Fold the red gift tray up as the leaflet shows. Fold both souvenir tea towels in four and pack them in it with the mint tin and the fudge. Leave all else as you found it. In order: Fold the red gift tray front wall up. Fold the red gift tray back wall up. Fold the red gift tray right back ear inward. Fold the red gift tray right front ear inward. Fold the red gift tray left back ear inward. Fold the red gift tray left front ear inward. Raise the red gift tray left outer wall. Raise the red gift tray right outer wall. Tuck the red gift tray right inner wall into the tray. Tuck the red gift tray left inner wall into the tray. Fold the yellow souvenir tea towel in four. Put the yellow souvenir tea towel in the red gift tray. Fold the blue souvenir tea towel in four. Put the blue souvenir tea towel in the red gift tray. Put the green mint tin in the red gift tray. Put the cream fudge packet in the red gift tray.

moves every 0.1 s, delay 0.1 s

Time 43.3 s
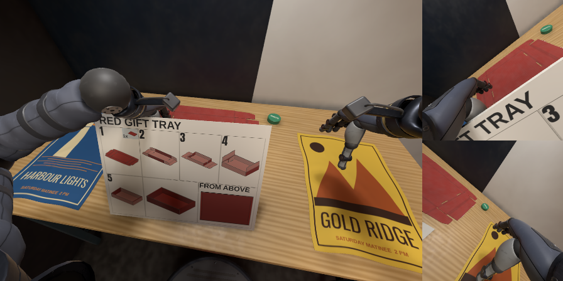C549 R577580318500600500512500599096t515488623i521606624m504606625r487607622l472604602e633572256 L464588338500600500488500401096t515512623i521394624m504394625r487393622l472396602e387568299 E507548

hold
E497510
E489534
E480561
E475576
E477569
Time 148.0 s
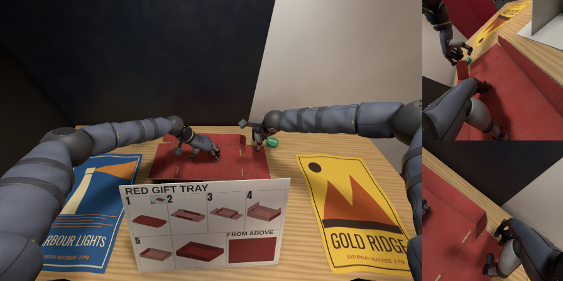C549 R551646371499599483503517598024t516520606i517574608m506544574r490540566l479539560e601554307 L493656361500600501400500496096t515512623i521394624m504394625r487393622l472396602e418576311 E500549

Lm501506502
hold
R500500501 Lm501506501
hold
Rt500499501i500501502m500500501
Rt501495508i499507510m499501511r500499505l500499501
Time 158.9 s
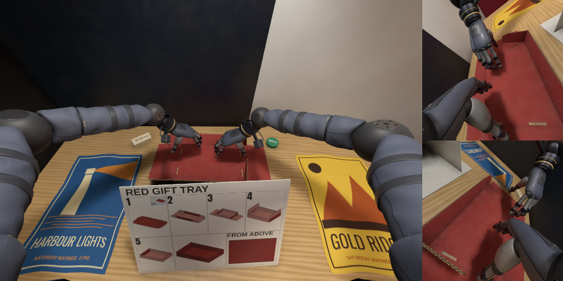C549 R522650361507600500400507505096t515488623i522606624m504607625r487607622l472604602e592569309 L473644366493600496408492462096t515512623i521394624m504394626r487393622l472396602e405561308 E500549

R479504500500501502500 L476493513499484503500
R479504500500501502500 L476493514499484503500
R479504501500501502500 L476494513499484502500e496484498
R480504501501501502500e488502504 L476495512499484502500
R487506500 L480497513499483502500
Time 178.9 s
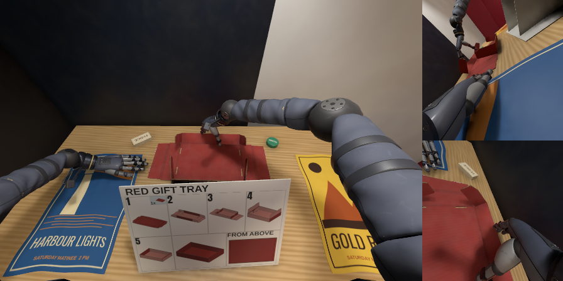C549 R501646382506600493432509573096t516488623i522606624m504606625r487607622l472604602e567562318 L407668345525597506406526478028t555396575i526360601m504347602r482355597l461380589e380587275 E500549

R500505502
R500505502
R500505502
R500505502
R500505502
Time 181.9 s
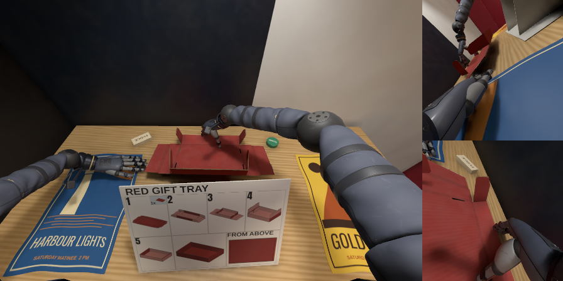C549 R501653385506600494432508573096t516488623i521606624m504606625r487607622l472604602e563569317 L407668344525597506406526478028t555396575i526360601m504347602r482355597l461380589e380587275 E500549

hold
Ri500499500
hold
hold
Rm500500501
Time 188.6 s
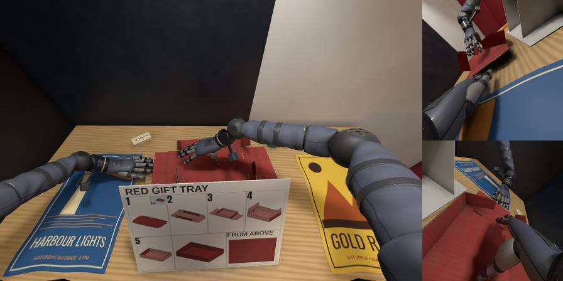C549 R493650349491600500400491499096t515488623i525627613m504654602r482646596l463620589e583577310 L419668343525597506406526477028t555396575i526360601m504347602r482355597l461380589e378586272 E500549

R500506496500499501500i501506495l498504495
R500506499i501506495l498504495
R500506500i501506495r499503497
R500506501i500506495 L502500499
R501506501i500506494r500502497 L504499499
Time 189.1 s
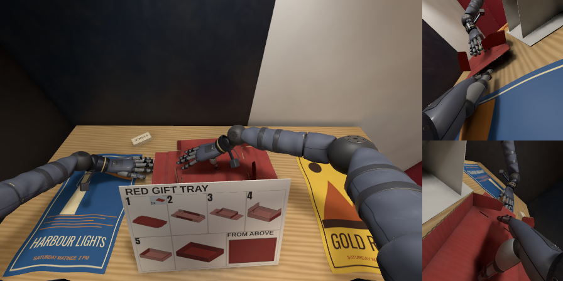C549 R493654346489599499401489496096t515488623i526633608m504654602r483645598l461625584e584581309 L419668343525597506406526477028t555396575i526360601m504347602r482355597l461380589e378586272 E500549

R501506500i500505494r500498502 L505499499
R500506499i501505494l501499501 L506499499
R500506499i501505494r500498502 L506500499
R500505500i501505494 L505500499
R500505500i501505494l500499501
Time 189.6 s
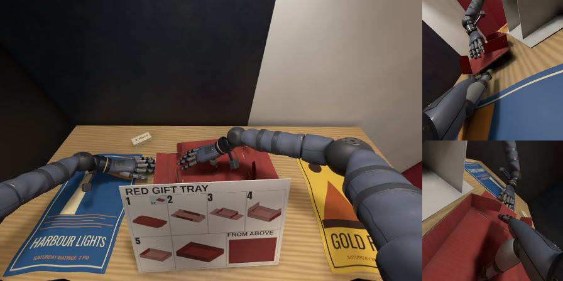C549 R493656346489599500401489496096t515486622i526638603m504654602r482645597l461624584e583582309 L422668342525597506406526477028t555396575i526360601m504347603r482355597l461380589e378586272 E500549

R501505500i501505494 Lm501498498
Rt500503501i501505494e500500500
Ri500505494 L501499500
Ri500505494
Lm501498498
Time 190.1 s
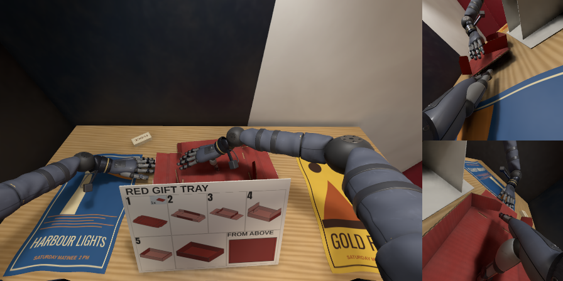C549 R493656346490599500401490496096t515485622i527642599m504654602r482645597l461623585e582581310 L422668342525597506406526477028t555396575i526360601m504347602r482355597l461380589e378586272 E500549

Lm501498497
Ri500500499 L501497501m501498497
L501493501m501500499
L501491501m500497496
Ri500503497 L502491501m500498498
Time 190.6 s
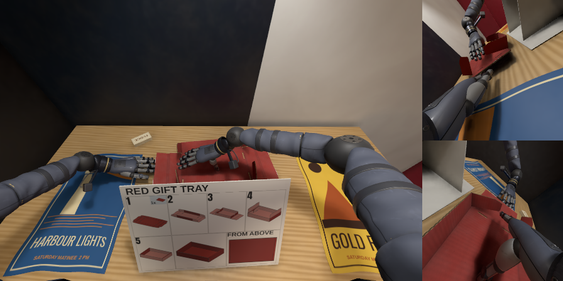C549 R493656346490600500401490496096t515485622i527644597m504654602r482645597l461623585e582581310 L423667342525597506406526477028t555396575i526360601m505347603r482356598l461380589e377585271 E500549

L503491500m499498498
L503490500
Ri500498502 L504489500l500498497
L504489500e496492500
Ri500498502 L504489500m500497496
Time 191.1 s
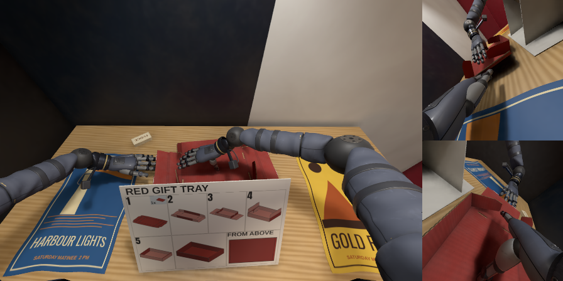C549 R493656346490600500401490496096t515485622i527645595m504654602r482645597l461623585e582581310 L424662342525597506406525477027t555396575i526360601m504349605r482355597l461380588e375583270 E500549

L505490499m501497495
L506491499m501496494
L506491499m502495493
L506491499m502494492
L506491499m502494491
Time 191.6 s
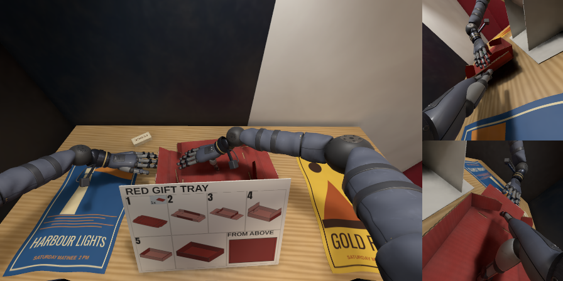C549 R493656346490600500401490496096t515485622i527643597m504654602r482645597l461623585e582581310 L426657341525597506406525476026t555396575i526360601m503351607r482355597l461380589e374579269 E500549

L506492499m502493490
L507492499m502492488
L508493500m502492487
L508493500m502492486
L508493499m502493486
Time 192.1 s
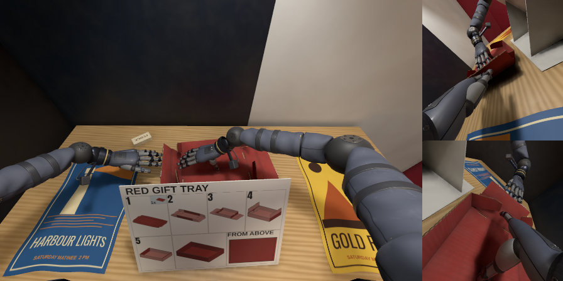C549 R493656346490600500401490496096t515485622i527643597m504654602r482645597l461623585e582581310 L430653341525597506406526476028t555396575i526359601m504346602r482355597l461380589e373577269 E500549

L508494499m501496491
L508495500m501496493
L508495501m500497497
L508496501m500497498
L508496500m500499500
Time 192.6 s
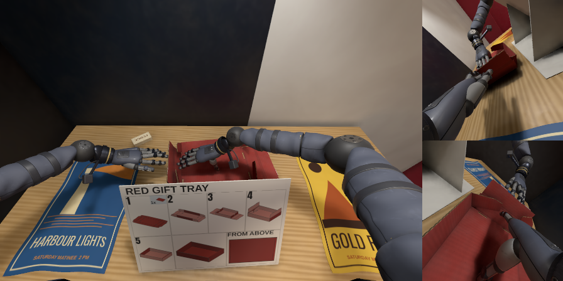C549 R493656346490599500401490496096t515485622i527643597m504654602r482645597l461623585e582581310 L434649340525597506406526477030t555396575i526359601m506342592r482355597l461380589e372576269 E500549

L508496500m500500501
L508496500m500500501
Rm500501498 L508497500m500500502
Rm500503496 L508497500m501500501
Rm500504494 L508498500m502500501l499498497
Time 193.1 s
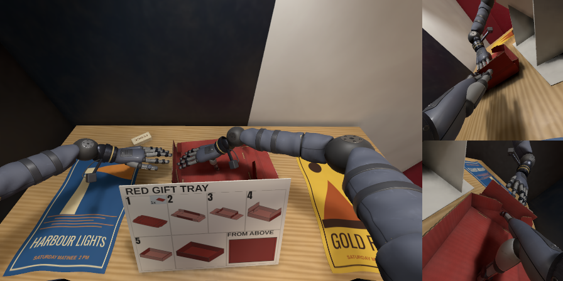C549 R493656346490599500401490496096t515486622i527643597m504653602r482645597l461623585e583581310 L438647340525597506406526476030t555396575i526359601m503343596r482355597l461380588e372576269 E500549

Rm500503495 L509498500
R500505499m499503495 L509499500m503500500
Rm499503496 L509499500m503500501e502497506
L509500500
L509501500m503498498
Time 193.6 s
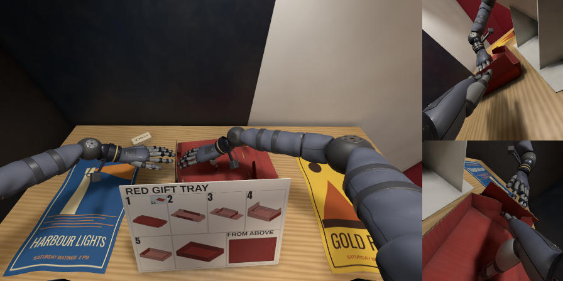C549 R493656346490599500401490496096t515486622i527643597m504653601r482645597l461623585e583581310 L441646340526596506407526476028t555396575i526359601m503346600r482355597l461380589e373575270 E500549

L508502501m504499499
L508502501
Lm503499500
L503501500
hold
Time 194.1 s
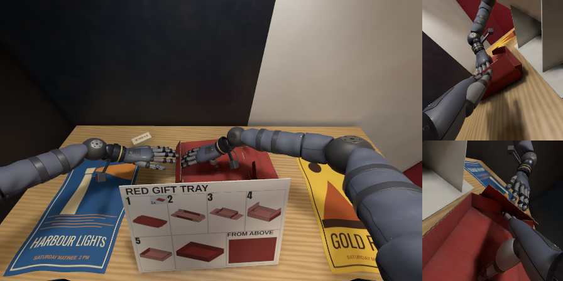C549 R493656346490599500401490496096t515486622i527643597m504653601r482645597l461623585e583581310 L445647340526596506407527476028t555396575i526359601m505346601r482355597l461380589e373576272 E500549

Lm502500500
L502502500m502501501
L506504501
L510506501m502500500
L510507501m502500499
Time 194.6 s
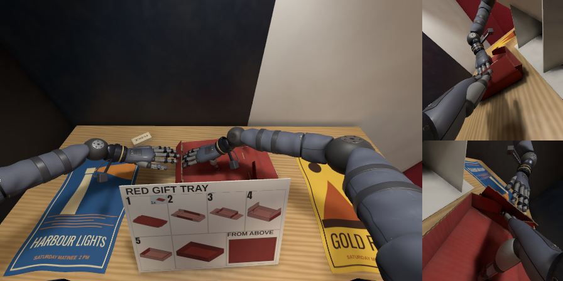C549 R493656347490599500401490496096t515486622i527643597m504653601r482645597l461623585e583581310 L446647341526596507407527476028t555396575i526359600m505347602r482355597l461380589e374576272 E500549

L509507501
L508507501m502499498
L507507501
L505505501m502499500
Lm502500500
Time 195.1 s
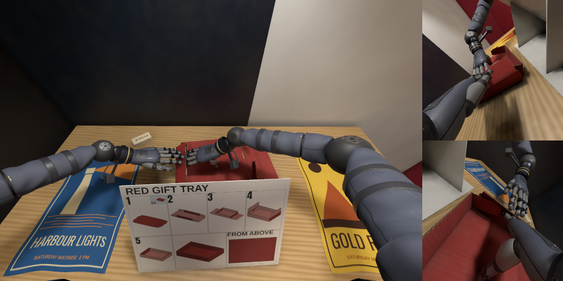C549 R493656347490599500401490496096t515486622i526643597m504653601r482645597l462623585e583581310 L450650341526596507407527476028t555396575i526359600m505346601r482355597l460380589e376578274 E500549

Rm500498504l500501499 Lm501500500
Rm500495507l500501498 Lm501499498
Rl500502498 Lm501500500
Rl500502497 L501503500
Rm500501499l500503497
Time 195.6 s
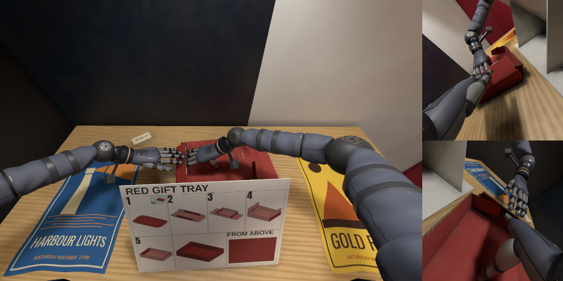C549 R493656347489599500401489496096t515486622i527643597m504649607r482645597l462624585e583581310 L450650341526596507407527476029t555396575i526359600m505345600r482355597l460380588e376579274 E500549

Rm500506493l500502497 Lm501501502
L503504500m501502502
L504507501m501502502
Rm500507491l498501498 L499502500m501501501
Rl497503495 L491494499m501502502
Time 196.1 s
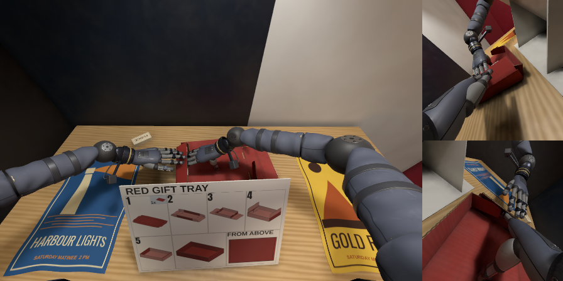C549 R493656347490600500401490496096t515487622i527643597m504650606r482645597l463623585e582581310 L451650341526596507407527476029t555396575i526359600m505346600r482355597l460379588e376579275 E500549

Rm500506491 L485491499
Rm501506491 L483495499m501502502
Rm501503496l500502497 L483498499
Rm500498503l500501498 L483500498m501502503
Rm500496507 L483501498
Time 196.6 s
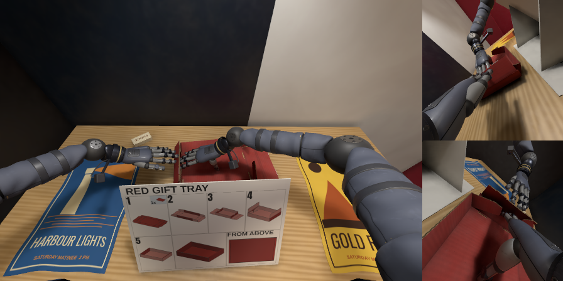C549 R493656346490599500401490496096t515485622i526643597m505658594r482645597l461625584e582581310 L443647340526596507406527477028t555396575i526359600m505346601r482355597l460379588e373577271 E500549

Rm499496506 L483503499
L483505499
L483505498e497496496
L483507499m500503503
L482509499
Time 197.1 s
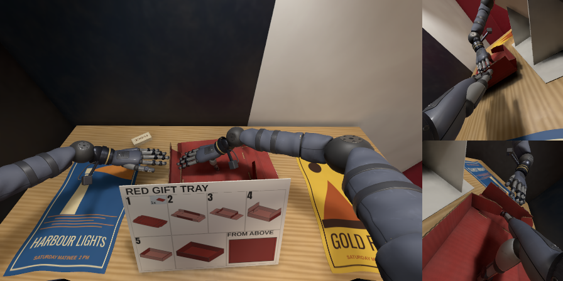C549 R493656346490599500401490496096t515485622i526643597m504654601r482645597l462624585e582581310 L434648339526596507407527477029t555396575i526359600m505346601r482355597l460379588e371575268 E500549

L482512498m500503504
L482512499i500500499m500504504
L488509499
Li500500499m500502502
Li501496495m500502503
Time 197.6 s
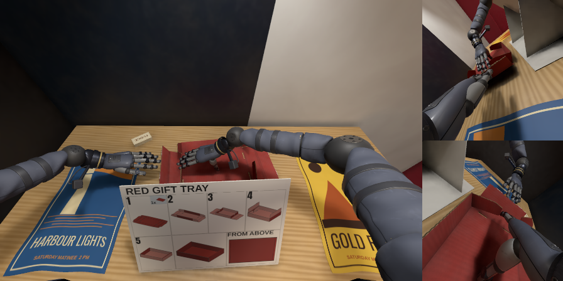C549 R493656346490599500401490496096t515485622i526643597m504654601r482645597l462624585e582581310 L425653338526596507407527477027t555396575i526361603m505347602r482355597l460379588e371577266 E500549

L501501501
hold
R502497500 Li500496495m500504504
R504483500 Lm500504504l500498497
R510472500500501502500
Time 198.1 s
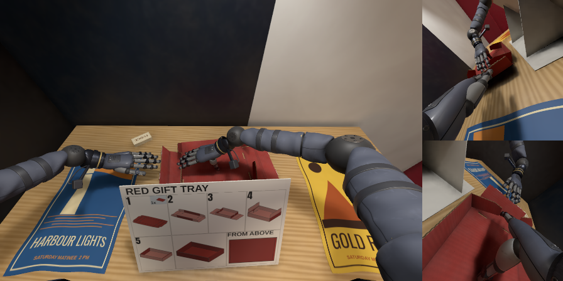C549 R493655346490599500401490496096t515487622i526643597m504654601r482645597l462624585e583581310 L425653338526596507407527477027t555396575i527360601m505348604r482355597l460379588e371576265 E500549

R519470501500503501500 Lm499502501
R525473500500504501500 Lm499501500
R527474500500504500500 Lm500499499
R521480501500503500500e520483494 Lm500500499
R510490501499502500500
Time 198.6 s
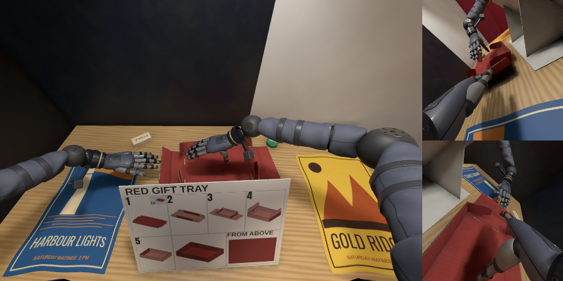C549 R505639346488599501401488502096t515488623i527643597m504654601r482645597l462624585e597570306 L425653338525597506406526477027t555396575i526359601m504349604r482355597l461379588e371576266 E500549

Lm500499499
Lm500500501
Lm500499500
Lm500499499
Rl499502497 Lm500498498
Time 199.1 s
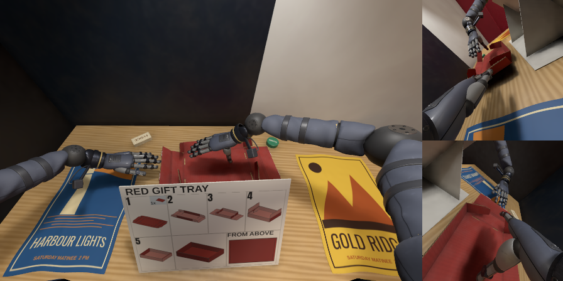C549 R506639346489599500401489503096t515488623i527643597m504654601r482645597l461624584e598570306 L425653338525597506406526477027t555396575i526359601m504348603r482355597l461379588e371576265 E500549

Rt517509502
Rt547538497
Rt560567481
Rt542587461l499501498
Rt499585453l499499501
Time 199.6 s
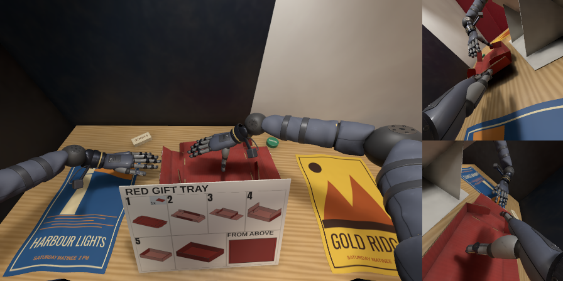C549 R506639346489599500401489503096t570532615i527643597m504654601r482645597l461625584e597570306 L425653338525597506406526477028t555396575i526359600m504346601r482355597l461379588e371576266 E500549

Rt480557465
Rt478528484
Rt489507498
R503500499t495501501l500500499 L500498500
R518499497500502501500t498501500 L500488500499499502500
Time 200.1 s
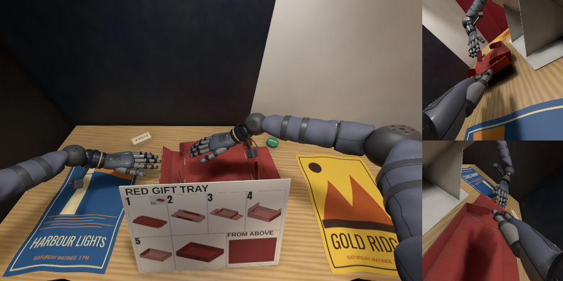C549 R506639346489599500401489503031t557603575i527643597m504654601r482645597l460623586e598570306 L425653338525597506406526477028t555396575i526359600m504346601r482355597l461379588e371576265 E500549

R534498494500504501500 L500477500499498505500
R543498493501505501500l500500499 L501471499499497506500
R544498492500504501500l500500499e532496475 L502471500499496506500
R542498493500504501500t501500500e530495474 L509475505498496506500
R541498494500505501500l500500499e528496473 L516479510497495507500
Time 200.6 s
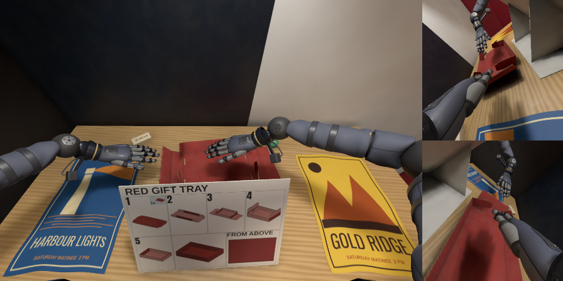C549 R524638343487599502401487510030t556604574i527643597m504654601r482645597l461619590e611569297 L425641338516599505406517471028t555396575i526359600m504346601r482355597l461379588e368570263 E500549

R544500496500505502500e526498472 L521481512497494507500
R547501498500504502500t498500500l499504495 L524482512497494508500
R547502499500504502500 L531485511497493508500e509493523
R546503499500505502500t499500500 L538490509496492508500e513493529
R546503499500505502500 L540492509496491508500e517496532
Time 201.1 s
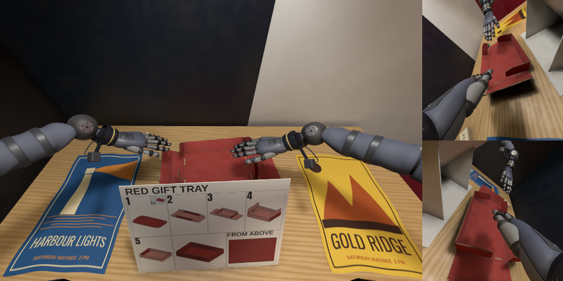C549 R548638342483599504403483518030t555604574i527643597m504654601r482645597l461620589e625568281 L439631344501600500408501460028t555396575i526359600m504346601r482355597l461379588e371566272 E500549

R547503500500505502500 L541493510495491508500e521496535
R547502500500505502500 L541493510495491508500e525495537
R547503499500504502500 L541493509496491508500
R546502499501504502500 L541493509496491508500
R544504499501505502500 L540494509496491507500
